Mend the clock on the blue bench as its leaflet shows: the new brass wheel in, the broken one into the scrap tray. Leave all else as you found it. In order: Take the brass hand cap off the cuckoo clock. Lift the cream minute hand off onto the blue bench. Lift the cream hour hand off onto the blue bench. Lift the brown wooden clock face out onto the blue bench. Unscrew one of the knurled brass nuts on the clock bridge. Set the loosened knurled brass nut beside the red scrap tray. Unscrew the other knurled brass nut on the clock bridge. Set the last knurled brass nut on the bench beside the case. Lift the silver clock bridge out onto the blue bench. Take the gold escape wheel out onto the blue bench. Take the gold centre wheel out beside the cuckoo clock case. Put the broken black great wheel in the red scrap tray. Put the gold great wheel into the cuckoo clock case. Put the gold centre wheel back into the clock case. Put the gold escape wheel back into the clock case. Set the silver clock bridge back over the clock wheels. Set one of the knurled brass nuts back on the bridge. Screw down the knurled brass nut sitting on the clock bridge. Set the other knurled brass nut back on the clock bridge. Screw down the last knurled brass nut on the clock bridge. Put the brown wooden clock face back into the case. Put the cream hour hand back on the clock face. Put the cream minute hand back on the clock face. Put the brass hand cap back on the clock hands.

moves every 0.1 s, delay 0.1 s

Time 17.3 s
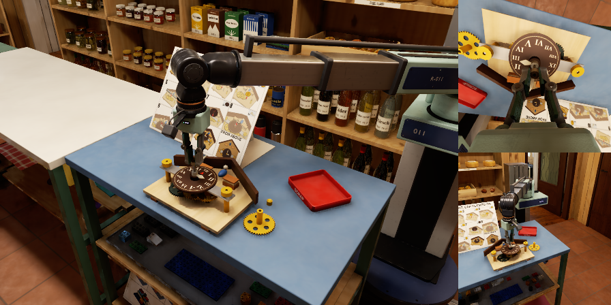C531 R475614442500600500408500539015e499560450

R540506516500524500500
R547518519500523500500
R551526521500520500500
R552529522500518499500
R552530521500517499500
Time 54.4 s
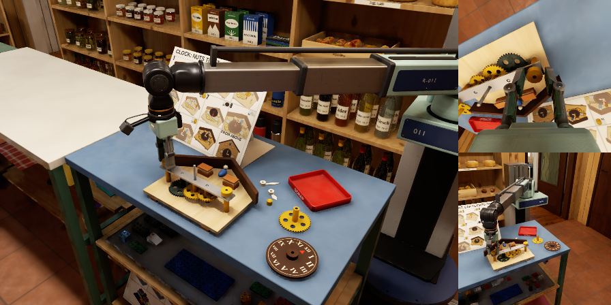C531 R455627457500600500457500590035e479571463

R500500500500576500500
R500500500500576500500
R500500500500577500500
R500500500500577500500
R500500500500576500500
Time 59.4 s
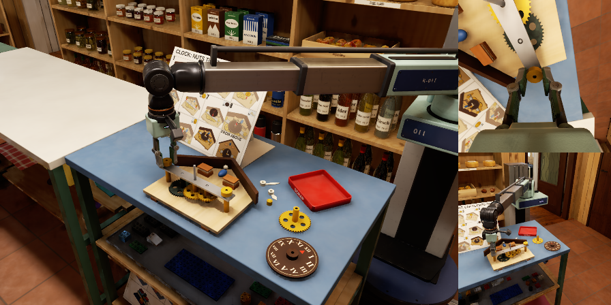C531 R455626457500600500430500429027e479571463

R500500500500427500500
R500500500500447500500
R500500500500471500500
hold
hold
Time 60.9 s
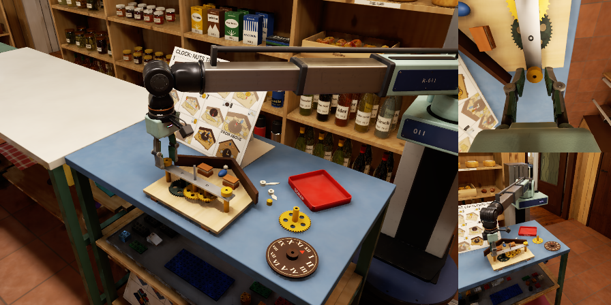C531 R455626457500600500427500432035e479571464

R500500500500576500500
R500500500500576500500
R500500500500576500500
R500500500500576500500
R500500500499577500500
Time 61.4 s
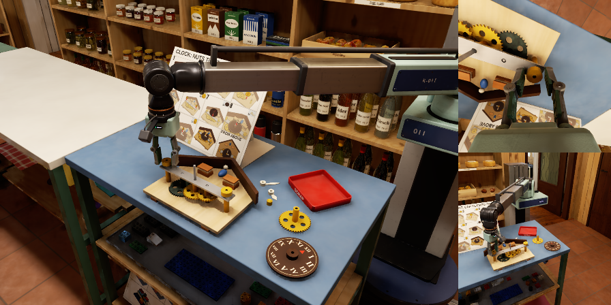C531 R455626457500600500410500544035e479571463

R500500500499577500500
R500500500499576500500
R500500500500576500500
R500500500500576500500
R500500500500576500500
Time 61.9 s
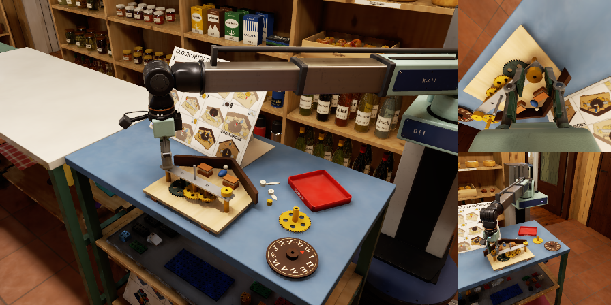C531 R455626457499600500499500600035e479571463

R500500500500576500500
R500500500499576500500
R500500500499577500500
R500500500499577500500
R500500500500576500500
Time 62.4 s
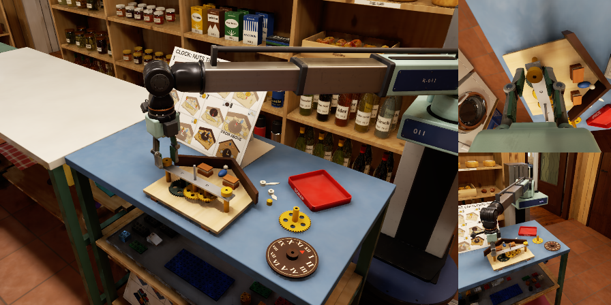C531 R455626457500600500589500545035e479571464

R500500500500576500500
R500500500500576500500
R500500500500576500500
R500500500500576500500
R500500500499573500486
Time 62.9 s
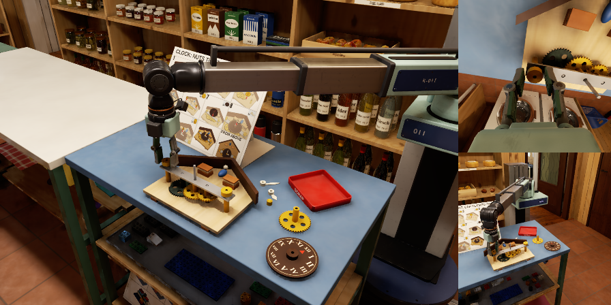C531 R455626457500600500581500441035e479571463

R500500500499552500500
R500500500500528500500
hold
R500500500500503500500
hold
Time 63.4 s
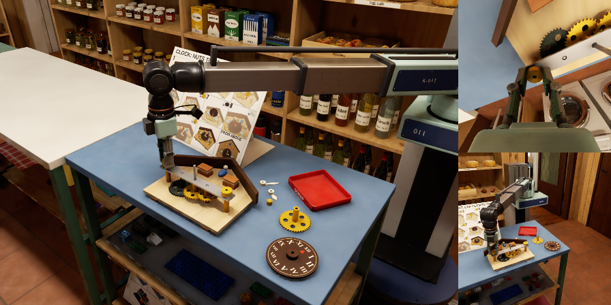C531 R455626457500600500546500411027e479571463

R500500500500500500490
hold
hold
R500500500500477500500
R500500500500454500500
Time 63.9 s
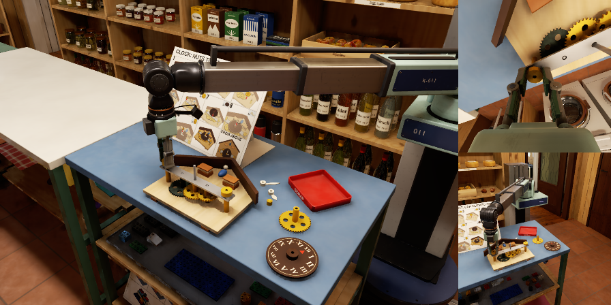C531 R455626457500600500551500414027e479571463

R500500500500437500500
R500500500500432500500
R500500500500430500500
R500500500500429500500
R500500500500429500500
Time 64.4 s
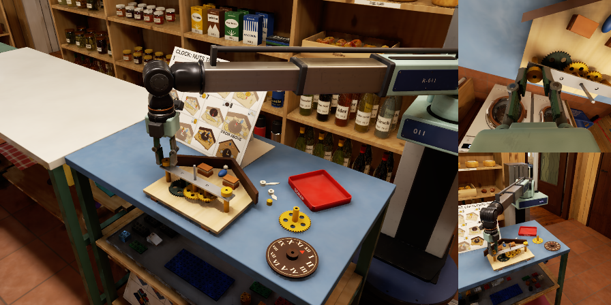C531 R455626457500600500600500492027e479571463

R500500500500429500500
R500500500500429500500
R500500500500429500500
R500500500500428500500
R500500500500428500500
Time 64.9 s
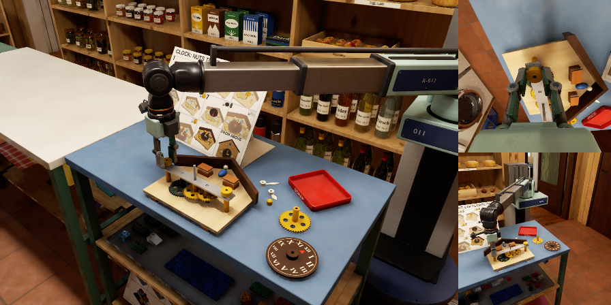C531 R455626457500600500558500581027e479571463

R500500500500429500500
R500500500500429500500
R500500500500429500500
R500500500500429500500
R499498500500429500500
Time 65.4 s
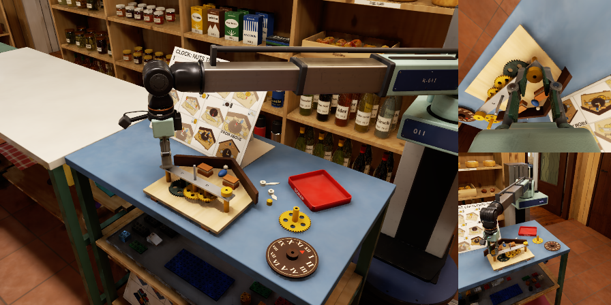C531 R455626457500600500460500592027e479571463

R499497500500433500500
R500497500500452500500
R500498500500473501500
hold
R500499500500497500500
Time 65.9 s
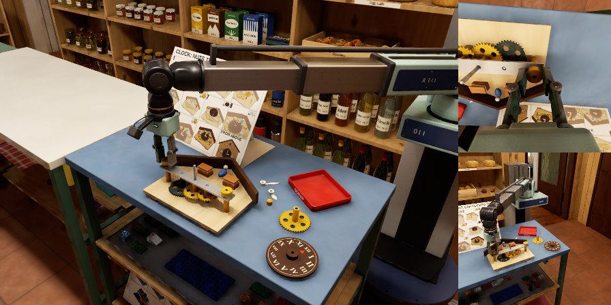C531 R455625457500600500414500550027e479570463

hold
hold
R500492500
R502484500500502500500
R511478499500507500500
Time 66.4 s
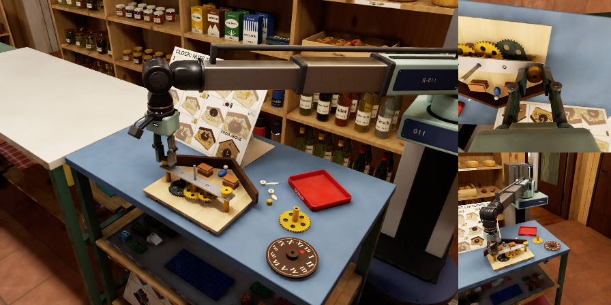C531 R455623457500600500414500550027e479568463

R524479497500514500500
R542487494500517500500
R556496492500517500500
R564504491500515500500
R567509491500514500500
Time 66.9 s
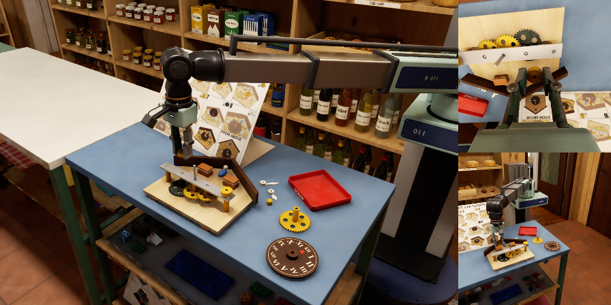C531 R472619455500600500426500567027e496565462

R567512491500513500500
R567513491500512499500
R567515491500511499500
R566516491500511499500
R566517491500511500500
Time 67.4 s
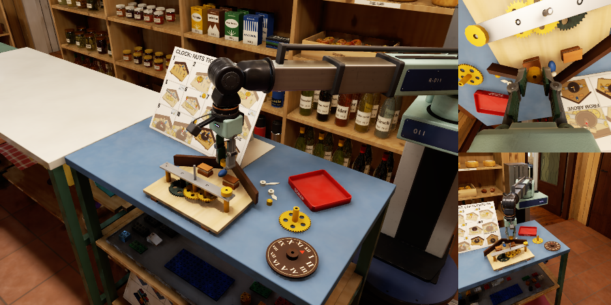C531 R500624451500600500439500579027e524570459

R566518492500512500500
R565521492499512500500
R564524492499514500500
R558528492500517500500
R549531493500520499500
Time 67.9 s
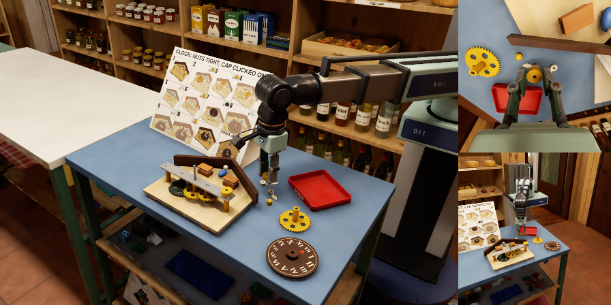C531 R527634447499600500456500590027e550578458

R532531495500515499500
R515528498
R505521499
R501514500500501500500
hold
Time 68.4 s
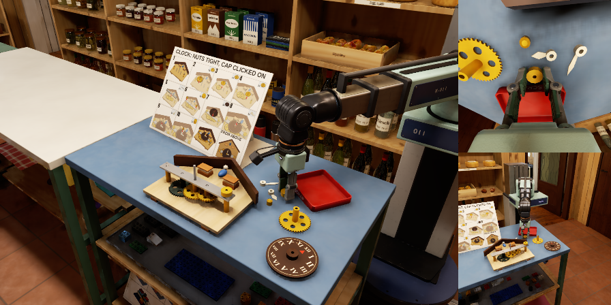C531 R535644446500600500468500595027e558587457

R500503500
hold
hold
R500501500500500500513
hold
hold
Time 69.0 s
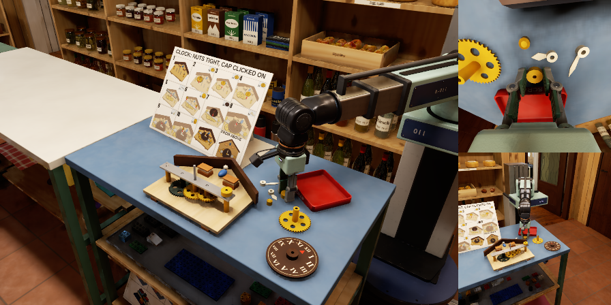C531 R535645446500600500468500595040e558588457

hold
R500495500
R500487500
R497477498500502500500
R491467496500505500500
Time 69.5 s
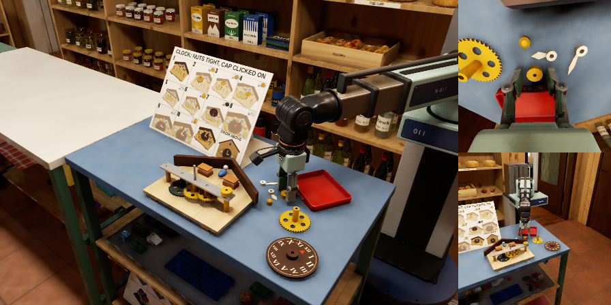C531 R535643446500600500468500595040e558587457

R479462490500508500500
R465462482500510500500
R453467476500510500500
R446471472500510500500
R443473472500510500500
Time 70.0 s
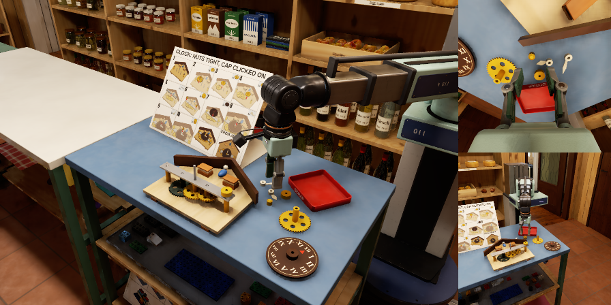C531 R523628440500600500480500598040e548574452

R442474471500510500500
R444479472500511500500
R447486473500513500500
R459500479500512500500
R475515487
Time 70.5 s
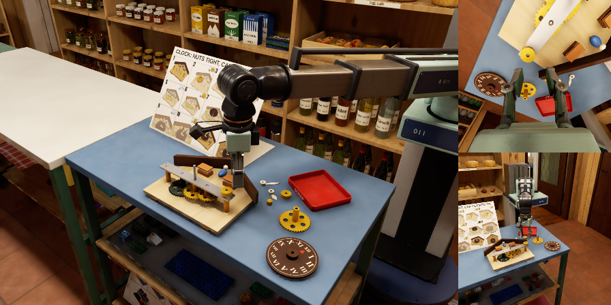C531 R498619427500600500498500600040e520565438

R490523495
R498522499
R500516500
hold
hold
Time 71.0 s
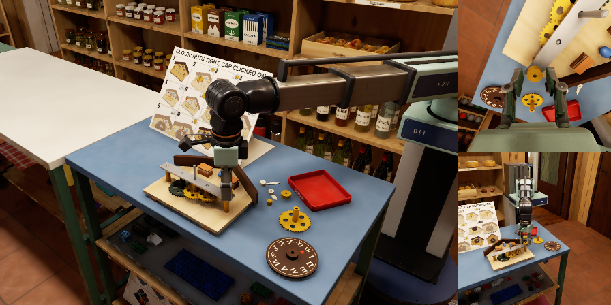C531 R495627426500600500501500600040e518572437

hold
hold
R500500500500500500481
hold
hold
hold
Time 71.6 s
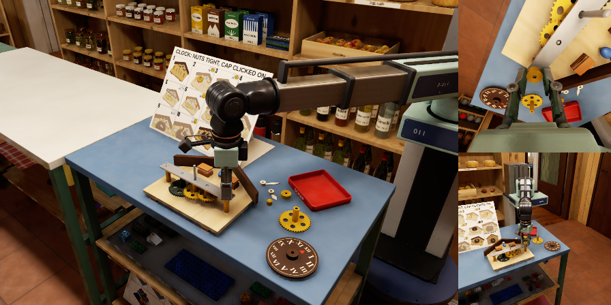C531 R495627426500600500501500600027e518572437

hold
R500500500500500500491
R500500500500488500500
R500500500500465500500
R500500500500444500500
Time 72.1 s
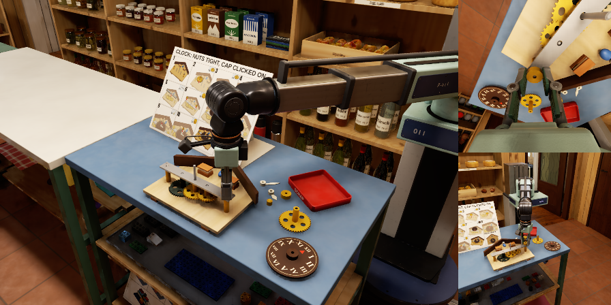C531 R495627426500600500494500600027e518572437

R500500500500433500500
R500500500500429500500
R500500500500428500500
R500500500500427500500
R500500500500427500500
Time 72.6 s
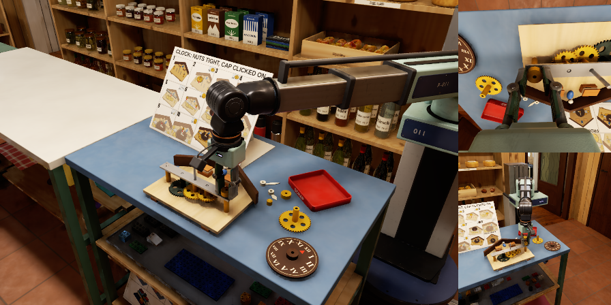C531 R495627426500600500409500542027e518572437

R500500500500427500500
R500500500500427500500
R499500500500427500500
R499500500500427500500
R499500500500427500500
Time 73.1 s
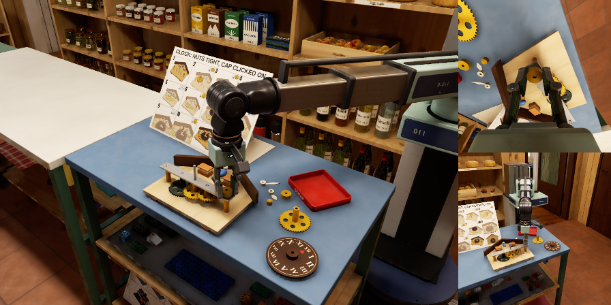C531 R495627426500600500419500442027e518572437

R499500500500427500500
R499500500500427500500
R499500500500427500500
R499500500500440500500
R499500500500462500500
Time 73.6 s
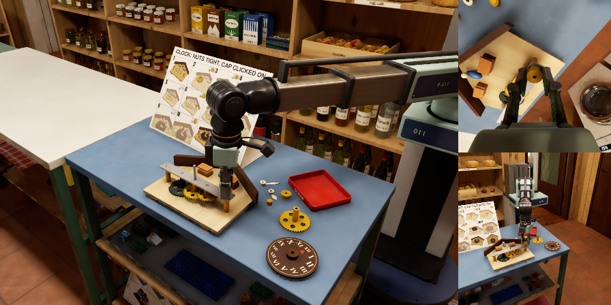C531 R495627426500600500507500400027e518572437

hold
hold
hold
hold
R499500500500505500510
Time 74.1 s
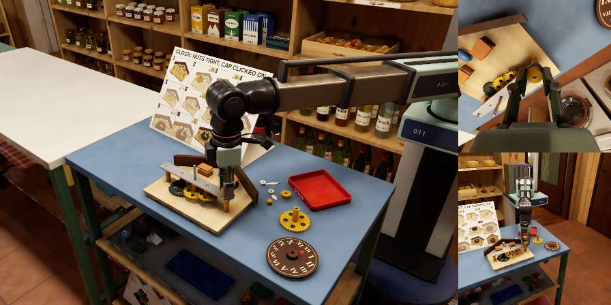C531 R495627426500600500523500403027e518572437

R499500500500513500508
R499500500500533500500
R500500500500553500500
R501500500500567500500
R501500500500574500500
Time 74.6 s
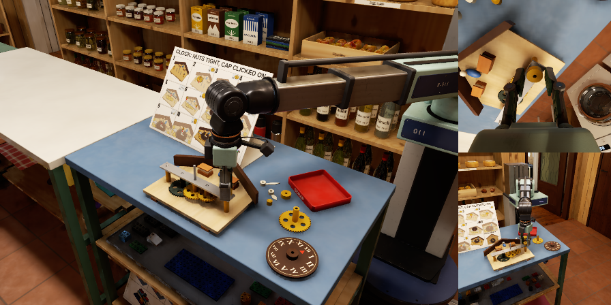C531 R495627426500600500472499404035e518572437

R500500500500576500500
R500500500500576500500
R500500500500576500500
R500500500500576500500
R500500500500576499500
